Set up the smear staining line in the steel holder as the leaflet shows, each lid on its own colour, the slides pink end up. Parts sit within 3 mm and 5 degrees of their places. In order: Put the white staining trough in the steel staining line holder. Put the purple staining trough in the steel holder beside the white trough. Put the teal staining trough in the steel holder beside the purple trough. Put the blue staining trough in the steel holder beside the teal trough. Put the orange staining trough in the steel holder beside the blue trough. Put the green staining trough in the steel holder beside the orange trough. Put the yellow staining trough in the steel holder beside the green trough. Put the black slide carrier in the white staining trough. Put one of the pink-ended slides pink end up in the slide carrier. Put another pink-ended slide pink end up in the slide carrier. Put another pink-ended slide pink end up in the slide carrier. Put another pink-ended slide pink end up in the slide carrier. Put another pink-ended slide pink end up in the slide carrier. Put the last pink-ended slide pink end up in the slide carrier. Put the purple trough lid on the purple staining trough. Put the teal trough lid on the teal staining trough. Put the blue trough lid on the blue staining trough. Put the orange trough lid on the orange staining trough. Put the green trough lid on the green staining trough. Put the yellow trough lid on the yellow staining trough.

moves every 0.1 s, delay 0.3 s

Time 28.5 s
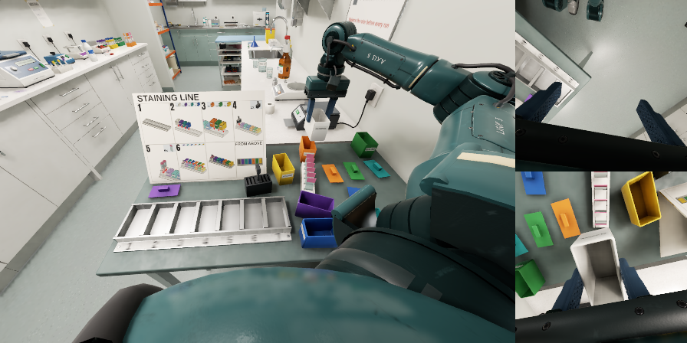C545 R549572378501600500400501496049e596532323 L407550261501600500418500443110e389493189 E466545

R456503461e487492509
R455503462e482491512
R453503463e478488514
R452502465
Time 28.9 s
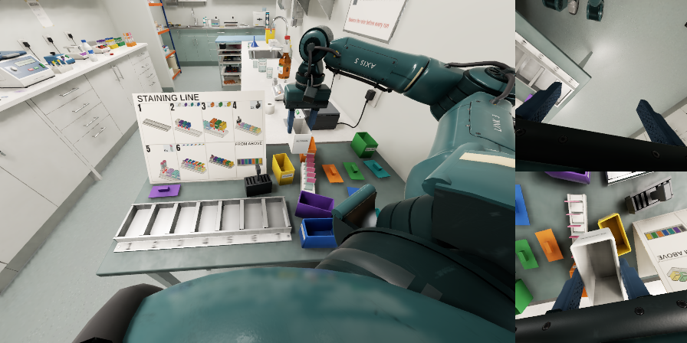C545 R531572363501600500400501496049e594530324 L407550261501600500418500443110e388493189 E466545

R452503467499499500500
R451503469
R450503471
R450502473e455486514
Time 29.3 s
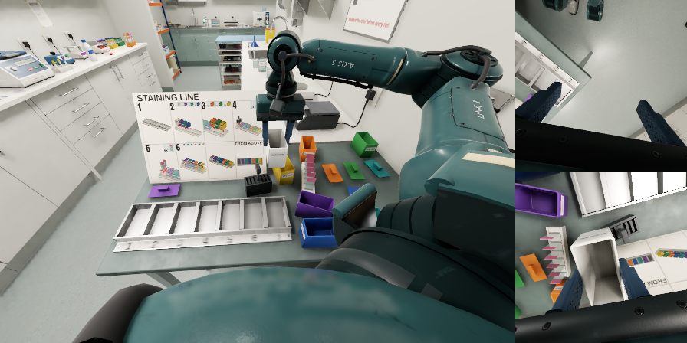C545 R512573348501600500400501496049e586526330 L407550261501600500418500443110e389493189 E466545

R448502474e451486512
R447501476e448488509
R447502478500499501500e447492506
R446502480e446494502
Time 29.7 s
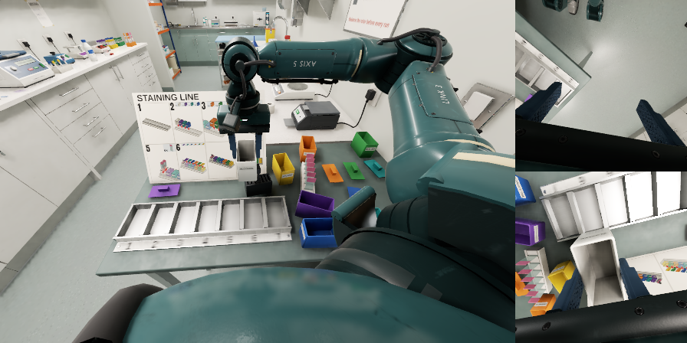C545 R491574337501600500400501495049e568521337 L407550261500600500418500443110e389493188 E466545

R446501482e445495498
R445501483e444497494
R445501483e445500491
R446502483e446501487
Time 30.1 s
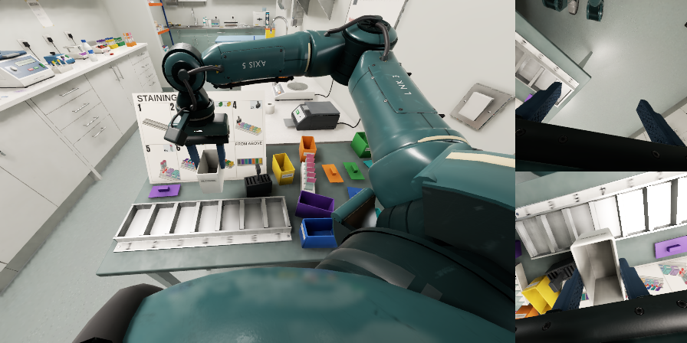C545 R469575328501600500400501494049e545516340 L407550261500600500418500443110e389493189 E466545

R446502483e447502483
R446502484e448504479
R445503484500499501500e449506475
R445504484
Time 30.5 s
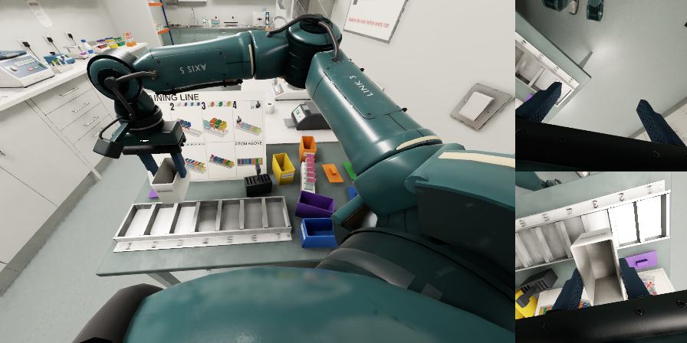C545 R446575321501600500400501494049e522516336 L407550261500600500418500443110e389493188 E466545

R451512485
R460524488
R473533493
R487536498
